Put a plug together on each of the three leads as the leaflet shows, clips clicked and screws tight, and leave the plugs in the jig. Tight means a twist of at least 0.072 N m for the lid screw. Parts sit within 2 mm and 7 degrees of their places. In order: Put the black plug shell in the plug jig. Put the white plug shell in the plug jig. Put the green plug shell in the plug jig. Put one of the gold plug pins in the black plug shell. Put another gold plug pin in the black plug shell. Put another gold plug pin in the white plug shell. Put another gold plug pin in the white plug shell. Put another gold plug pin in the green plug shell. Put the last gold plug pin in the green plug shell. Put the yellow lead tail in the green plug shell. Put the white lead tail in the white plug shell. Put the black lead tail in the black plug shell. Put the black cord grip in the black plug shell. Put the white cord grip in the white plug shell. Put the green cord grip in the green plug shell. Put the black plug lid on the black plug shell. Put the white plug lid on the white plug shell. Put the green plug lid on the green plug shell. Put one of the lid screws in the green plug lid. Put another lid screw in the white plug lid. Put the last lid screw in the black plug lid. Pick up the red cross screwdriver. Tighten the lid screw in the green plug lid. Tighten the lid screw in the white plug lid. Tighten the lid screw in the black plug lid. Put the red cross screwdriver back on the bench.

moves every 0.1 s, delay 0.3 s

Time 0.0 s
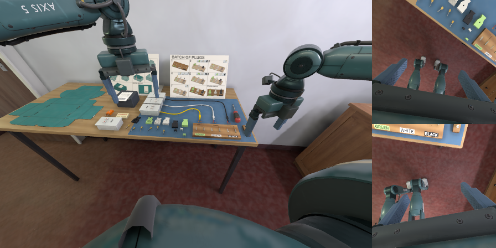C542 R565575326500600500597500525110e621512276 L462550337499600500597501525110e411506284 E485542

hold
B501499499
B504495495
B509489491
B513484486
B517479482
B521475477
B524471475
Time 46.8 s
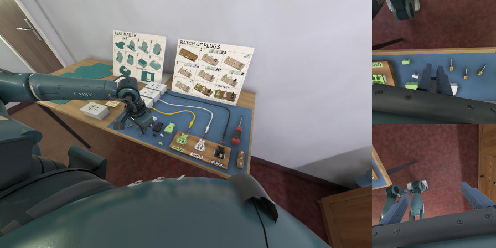C549 R609572266500600500591500460110e623510192 L454609335500600500422500563013e386536306 E523549

L449500518500505501500
L449500518500505500500
L450500519500505500500e495505485
L452501518500505501500e497505489
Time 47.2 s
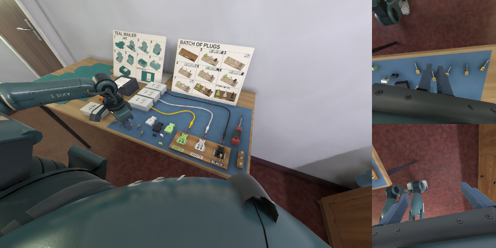C549 R609572266500600500591500460110e623510192 L432609343500600500427500568013e378539293 E523549

L458501515501505501500e498504494
L465501513501504501500e499501497
L478506508
L489510505500501500500
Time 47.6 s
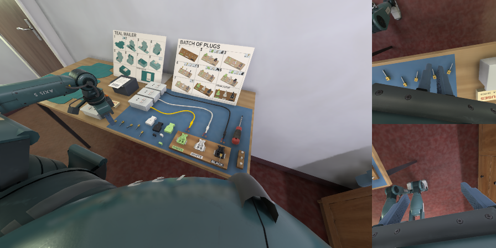C549 R609572266500600500591500460110e623510192 L411609351500600500432500573013e376541286 E523549

L497508501
hold
hold
L500500500
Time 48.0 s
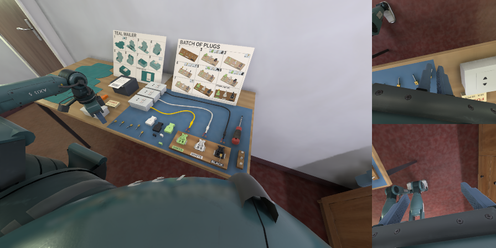C549 R609572266500600500591500460110e623510192 L401612355500600500435500576013e375541286 E523549

L500501501
L504503503
L508505505
L509507506
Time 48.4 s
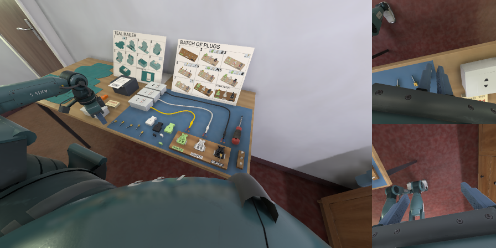C549 R609572266500600500591500460110e623510192 L401612355500600500435500576013e375541286 E523549

L508507506
L506506504
L504507503
L502507502
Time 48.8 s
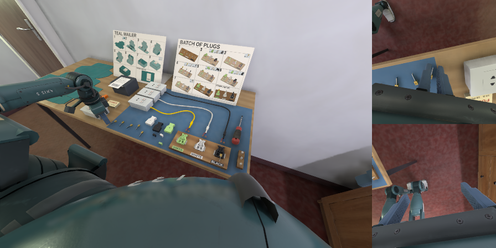C549 R609572266500600500591500460110e623509192 L404615357500600500435500576013e377540289 E523549

L501506501
L500505500
L500504500
hold
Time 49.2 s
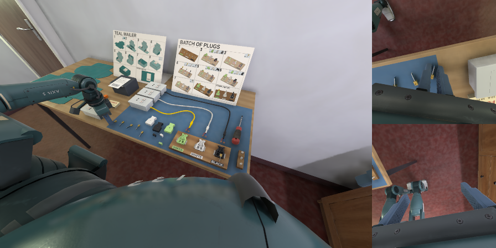C549 R609572266500600500591500460110e623509192 L405618359500600500435500576013e378540292 E523549

L501501500
L500501500500500500487
L500500500
hold
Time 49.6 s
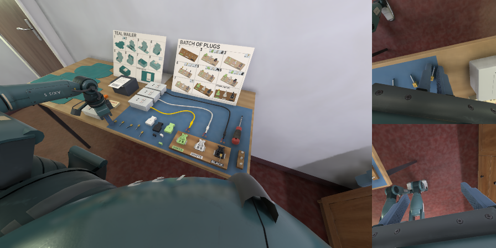C549 R609572266500600500591500460110e623509192 L405619359500600500435500576013e378539292 E523549

hold
hold
hold
L500499500
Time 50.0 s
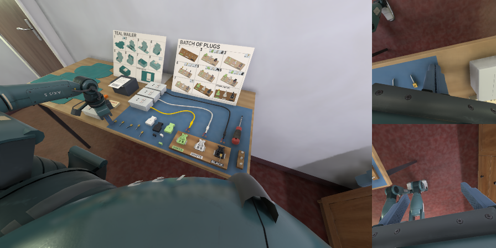C549 R609572266500600500591500460110e623509192 L405619359500600500435500576001e378539293 E523549

L500493500
L502484500
L509477496500499500500
L519475492500498500500
L534482486500496500500
L547493482500495500500
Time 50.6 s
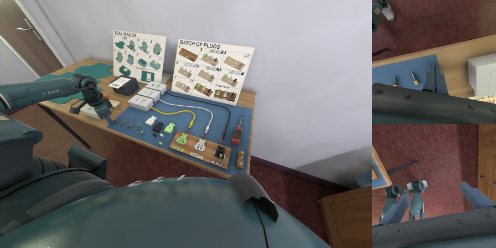C549 R609572266500600500591500460110e623509192 L406616359500600500435500576000e378540292 E523549

L553499479500495500500
L553500479500495500500
L552500479499495500500
L553500479499494499500e514493526
